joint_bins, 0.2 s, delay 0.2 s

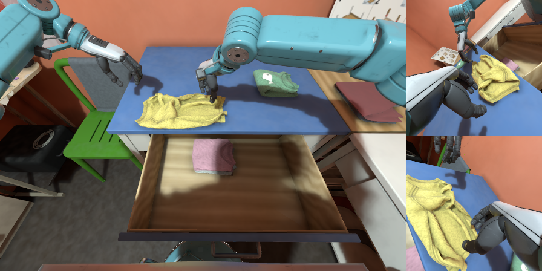R joints 114 23 -94 96 67 -66 57, 606 -16 865, -2 0 -100, 92 40 -2, 42, tips 15 19 124, 21 76 125, 4 75 125. L joints 98 38 -62 53 114 -89 -70, 644 248 887, 1 -14 -99, -6 99 -14, 42, tips 15 -18 124, 22 -76 125, 4 -76 126. Torso joints 142. Base. Head 0 55. Camera 218 0 1181, 57 0 -82, 0 -100 0

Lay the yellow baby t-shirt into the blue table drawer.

125 113 128 97 137 120 126 112 128 128 128 128 128 128 128 128 128 128 128 128 128 128 128 128 113 128 128 128 128 128 128 128 128 128 128 128 128 128 128 128
